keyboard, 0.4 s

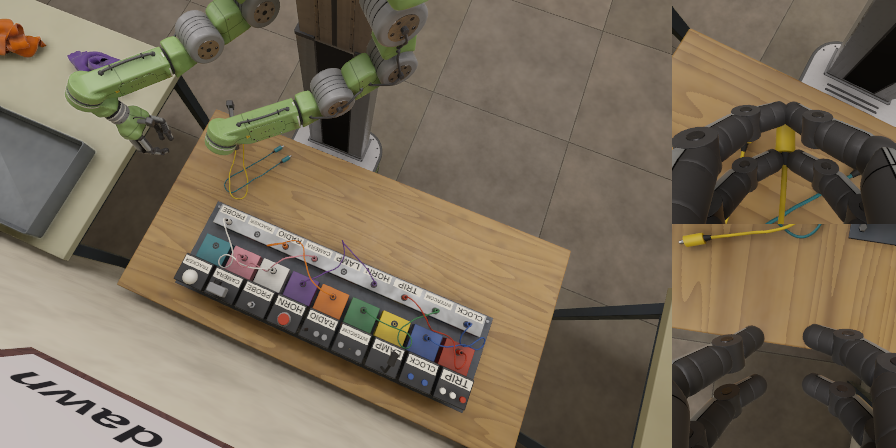R -522 1065 523, 34 94 -8, -23 0 -97, 24, tips 18 -20 147, 18 20 147, -18 20 147, -18 -20 147. L -301 1129 599, -2 85 53, 100 0 3, 0, tips 18 5 146, 18 -4 146, -18 -8 147, -18 10 147. Base. Camera 1237, 0 97 25, 100 0 0

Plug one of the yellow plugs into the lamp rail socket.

R> x1 L> a18 r77 s12 i5 q15 j1 thumb 0 -3 -2 index 0 4 -5 middle 0 4 -5 ring 0 -4 -5
